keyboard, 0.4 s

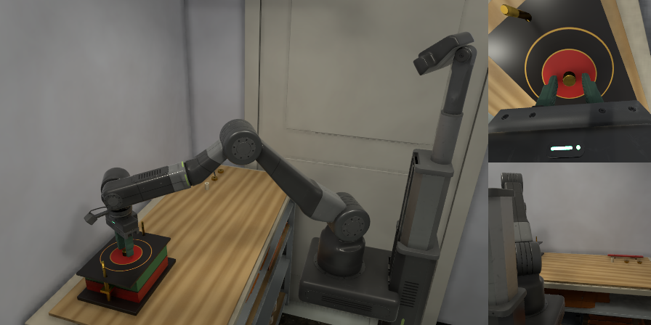R -357 763 988, -1 100 0, -71 0 70, 40. Base. Camera 896, 0 43 90, 100 0 0

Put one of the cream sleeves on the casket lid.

> d19 r59 w57 e8 z3
